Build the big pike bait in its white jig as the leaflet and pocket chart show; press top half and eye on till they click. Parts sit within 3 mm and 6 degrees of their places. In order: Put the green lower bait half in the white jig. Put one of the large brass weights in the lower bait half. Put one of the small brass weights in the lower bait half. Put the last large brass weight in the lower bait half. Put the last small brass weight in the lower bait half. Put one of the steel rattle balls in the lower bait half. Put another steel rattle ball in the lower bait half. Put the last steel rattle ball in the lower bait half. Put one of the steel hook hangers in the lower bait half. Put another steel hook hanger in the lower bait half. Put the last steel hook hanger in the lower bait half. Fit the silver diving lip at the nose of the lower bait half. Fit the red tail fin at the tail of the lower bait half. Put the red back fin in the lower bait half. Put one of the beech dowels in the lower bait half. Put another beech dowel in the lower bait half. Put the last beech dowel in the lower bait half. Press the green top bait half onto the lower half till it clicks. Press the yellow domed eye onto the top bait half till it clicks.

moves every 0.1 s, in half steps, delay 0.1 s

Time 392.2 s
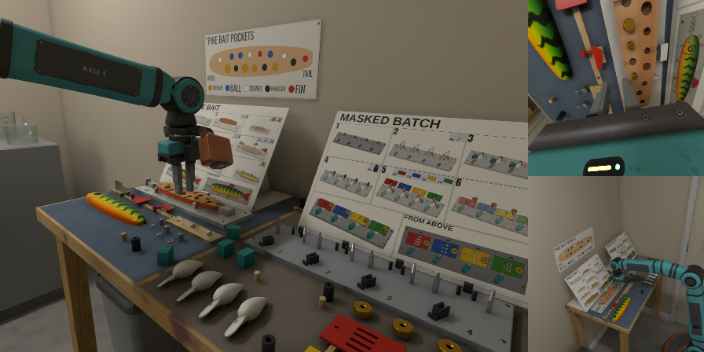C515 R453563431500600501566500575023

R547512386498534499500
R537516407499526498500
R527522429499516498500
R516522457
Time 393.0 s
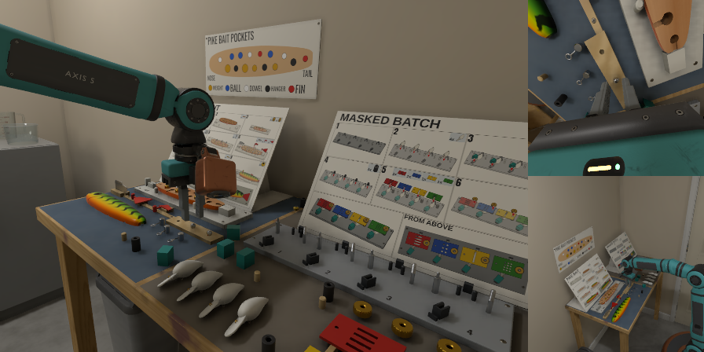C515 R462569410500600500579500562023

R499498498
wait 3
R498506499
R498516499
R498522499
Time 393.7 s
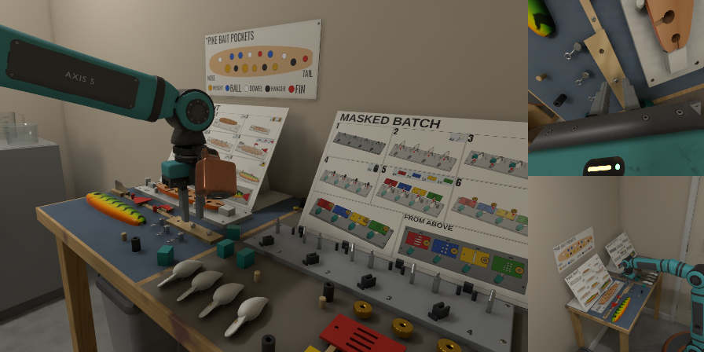C515 R462570410500600500579500562023

R498520499
R498512499
R499506498
hold
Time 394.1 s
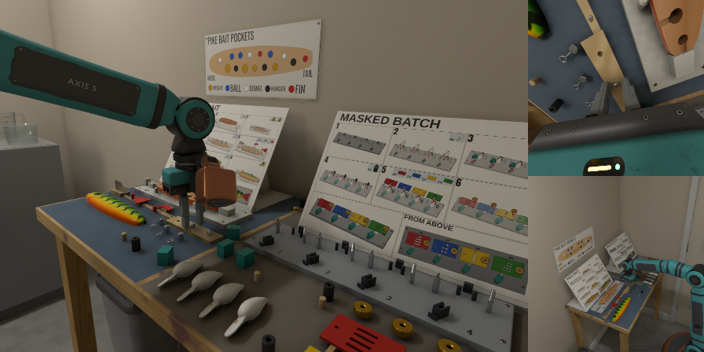C515 R462574411500600500579500562023

hold
hold
R498498499500500500477
hold
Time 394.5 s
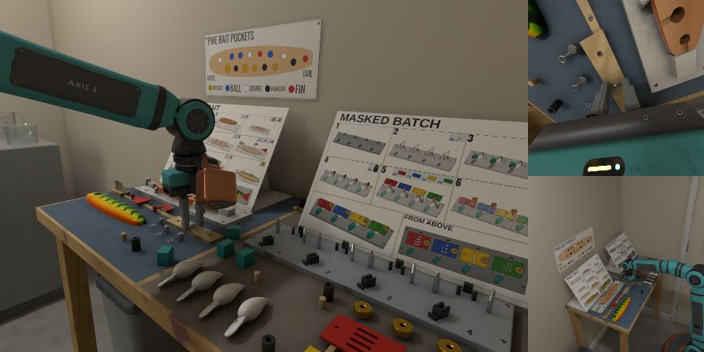C515 R462574410500600500579500562023

hold
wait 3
R498472499
R496448507
R484434535
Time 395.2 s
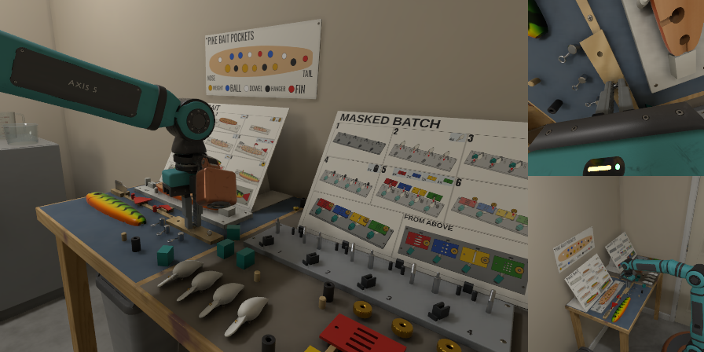C515 R462572411500600500579500562010

R472440567500502500500
R461460597
R458474611501504502500
R456484617
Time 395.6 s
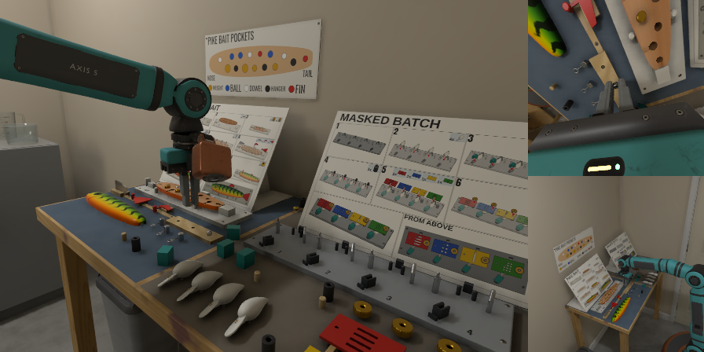C515 R458564420501600499579500561010

R456486617502504501500
R456488617
R454488616502504501500
R457490613
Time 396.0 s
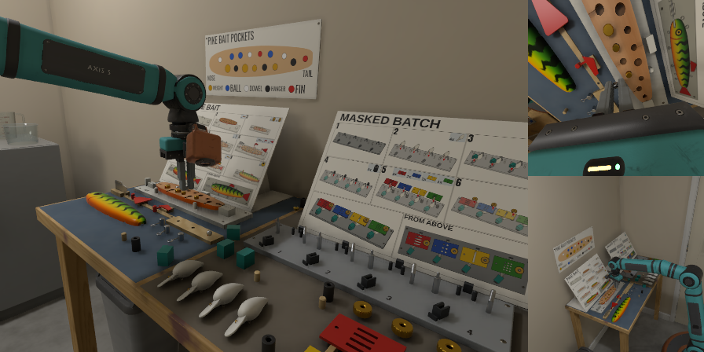C515 R450561444501600499581500559010

R460492603502504501500
R469506577
R478518550
R490526522
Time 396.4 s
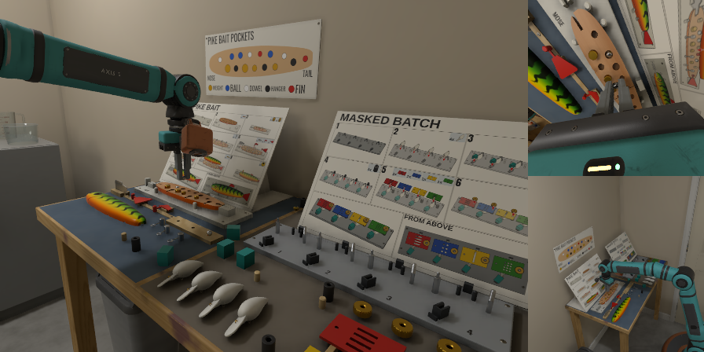C515 R444561460500600500582500558010

R495522509
R498516499
R499508498
R499504498
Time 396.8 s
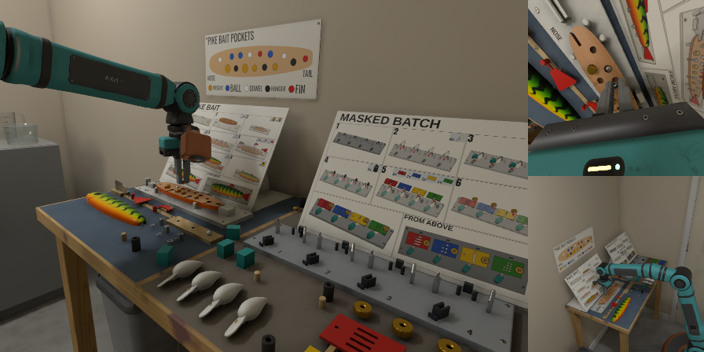C515 R443566463500600500582500558010

R499502498
hold
hold
hold
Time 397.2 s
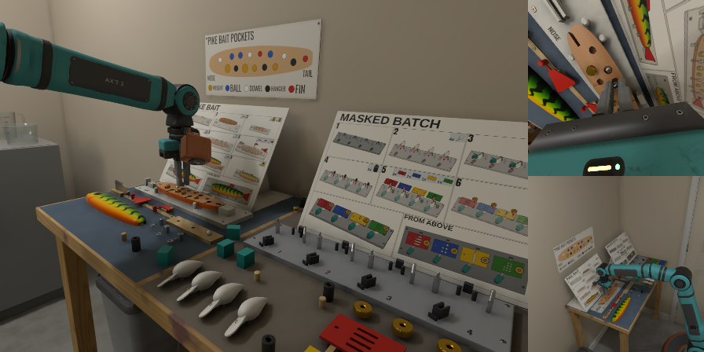C515 R443567463500600500582500558010

hold
R499498498
R499500498
R499504498
R498508499
R498508499
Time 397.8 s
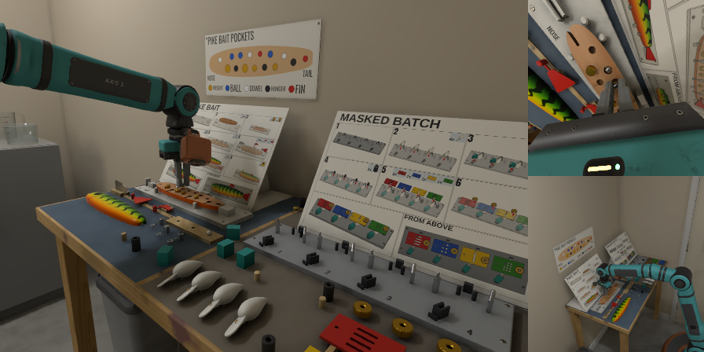C515 R443567463500600500582500558010

hold
R499500498
hold
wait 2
R499496498500500500510
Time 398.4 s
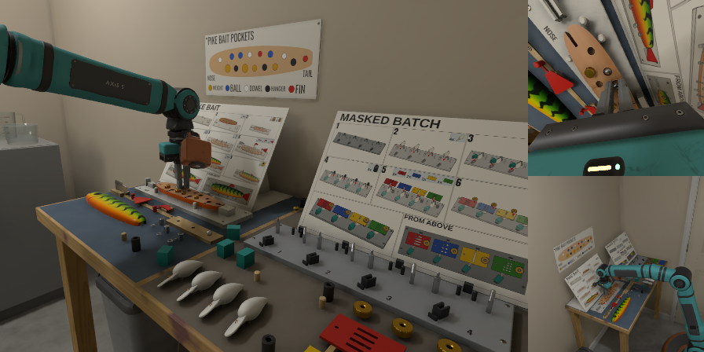C515 R443569463500600500582500558010

R499496498500500500505
hold
hold
hold
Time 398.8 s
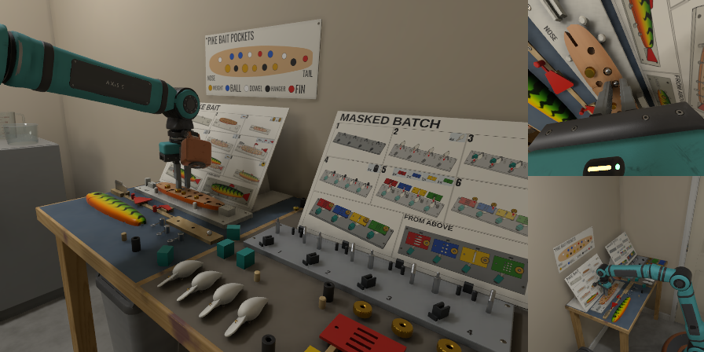C515 R443569463500600500582500558015

hold
R499470496
R503446488
R519444453500502500500
R537466417500502500508
R553490388500504500500
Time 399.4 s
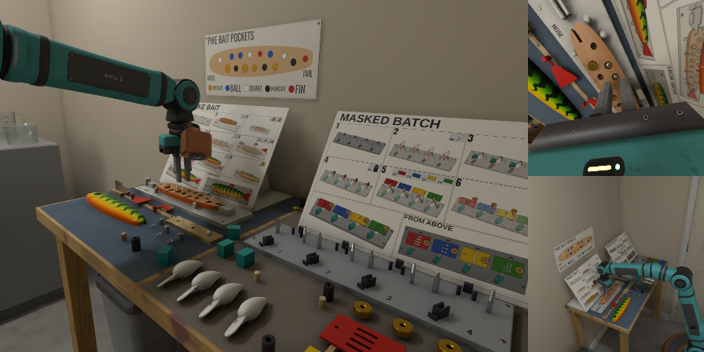C515 R445562459500600500582500557015

R558502377
R558508375500504500500
R556510374
R556508374
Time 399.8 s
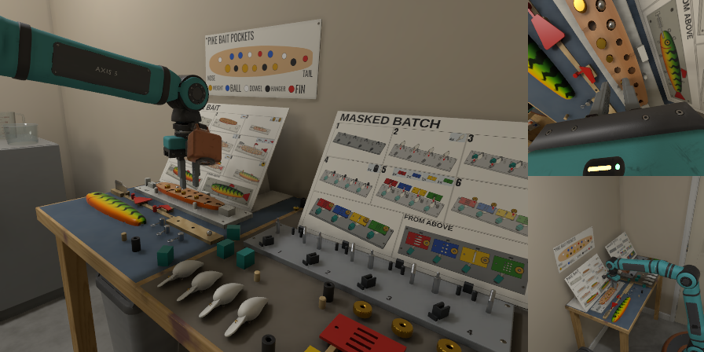C515 R455562438500600501583500556023

R556508374498504499500
R558508375
R557510379
R549516395499502498500
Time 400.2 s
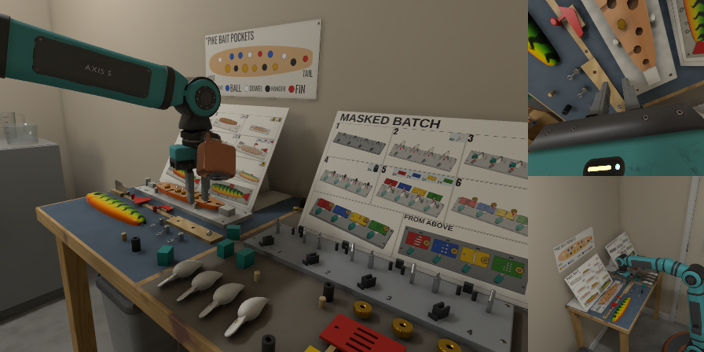C515 R464564419499600501584500554023

R539522415
R524522442
R515520467
R505512483
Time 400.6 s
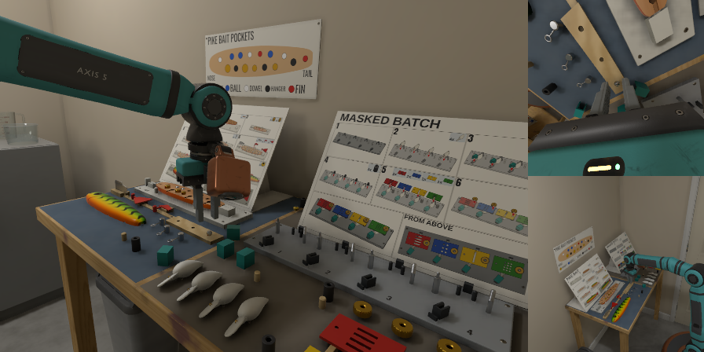C515 R472568403500600500585500553023

R502508492
hold
hold
hold
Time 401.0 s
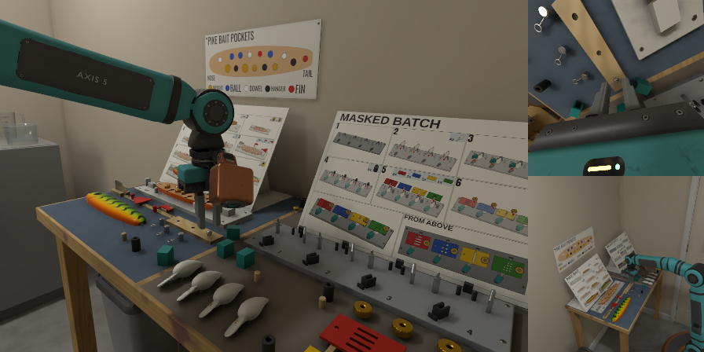C515 R472570401500600500585500553023

hold
R498506499
R498516499
R498522499
R498520499
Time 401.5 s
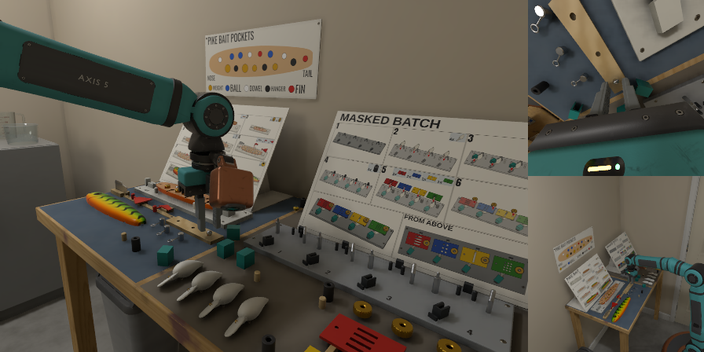C515 R472572402500600500585500553023

R498512499
R499506498
R499500498
R499498498500500500477
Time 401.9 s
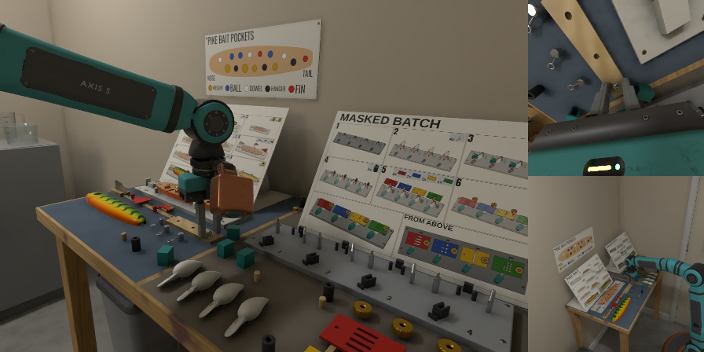C515 R472574402500600500585500553023

hold
hold
hold
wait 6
R500472500
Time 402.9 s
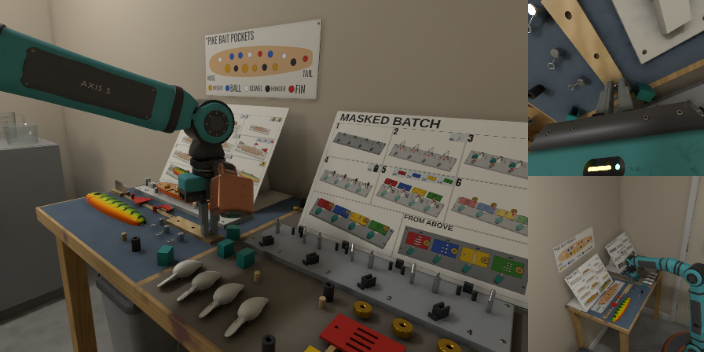C515 R472574402500600500585500553010

R495446509
R485432541
R475440576502498501500
R467462607
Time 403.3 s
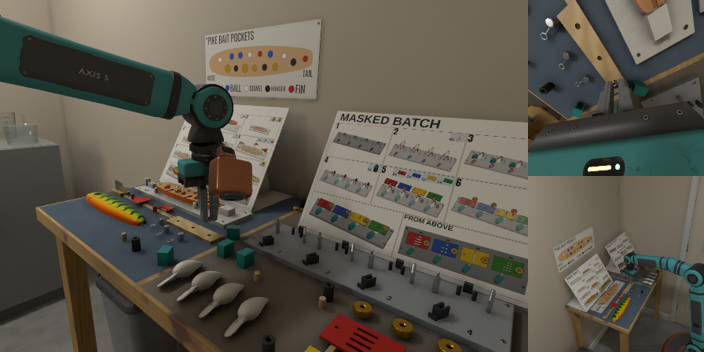C515 R471566406500600500585500553010

R464476621502496501500
R460484626502496501500
R460484626502496501500
R459486623502496501500
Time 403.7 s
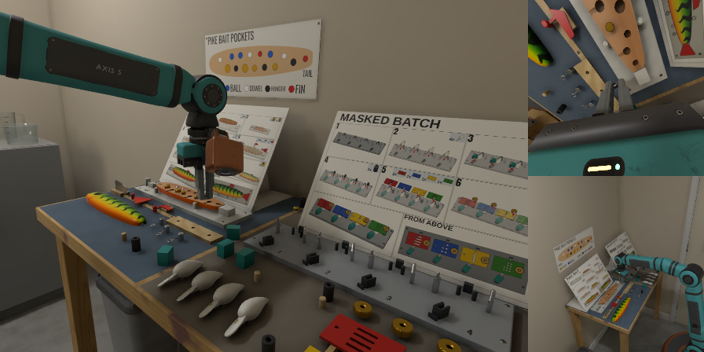C515 R464562430500600500583500555010

R462488618502496501500
R468502595502496501500
R478516567
R487524534
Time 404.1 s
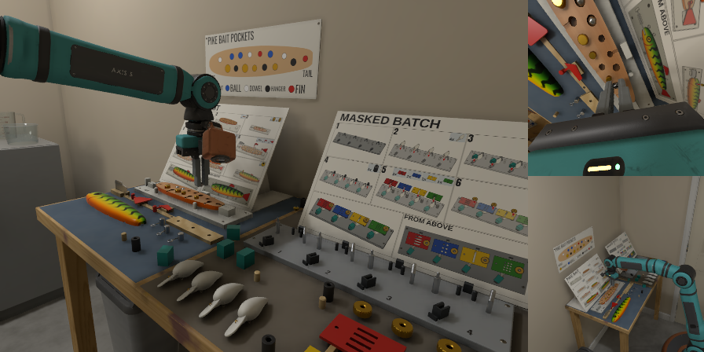C515 R459561447500600500582500557010

R494522513
R498516501500500500500
R499512498
R499506498
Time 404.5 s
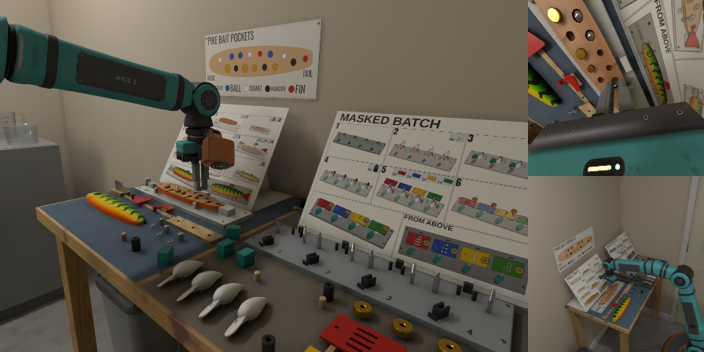C515 R458565450500600500582500557010

R499504498
hold
hold
hold
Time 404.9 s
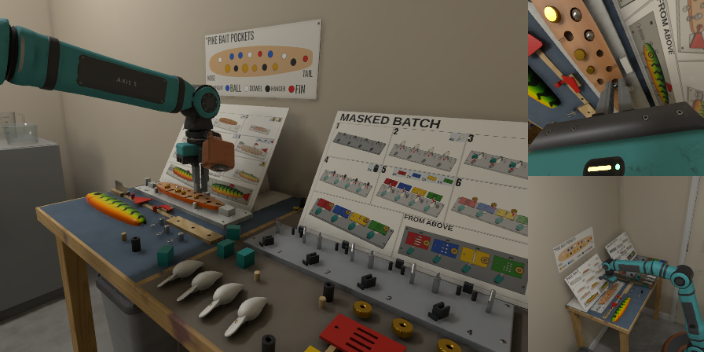C515 R458567450500600500582500557010

hold
R499498498
R499500498
R499506498
R499508498
R499508498
hold
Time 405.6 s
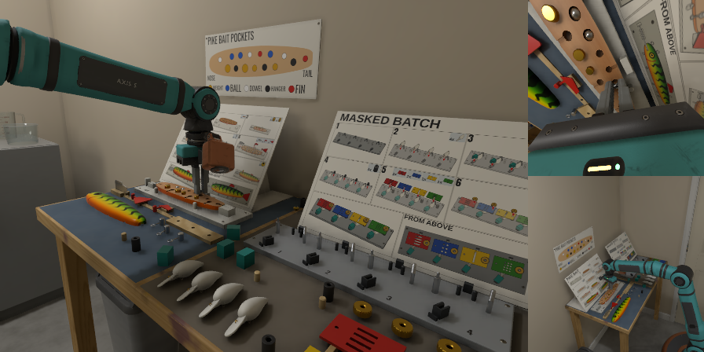C515 R458568450500600500582500557010

hold
hold
R499498498500500500510
R499498498500500500505
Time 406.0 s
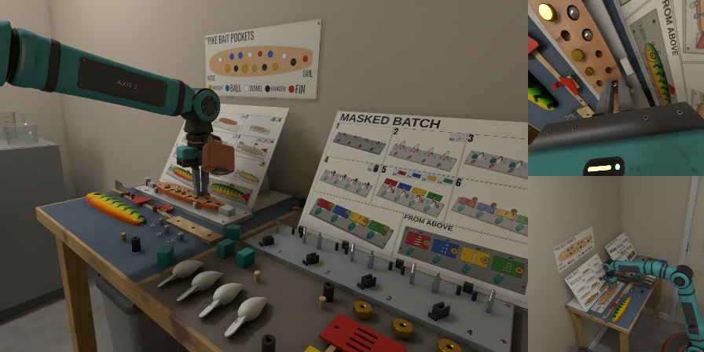C515 R458569450500600500582500557014

hold
hold
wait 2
R497470497
R494448490500498500500
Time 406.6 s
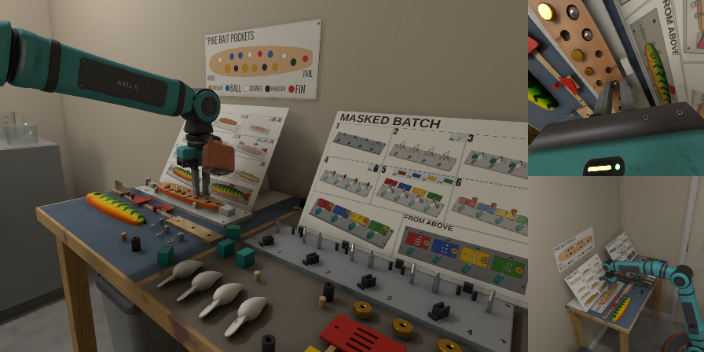C515 R458568450500600500582501557015

R483446464501488498500
R471468432500474500508
R457494404500464500500
R450508391502458501500
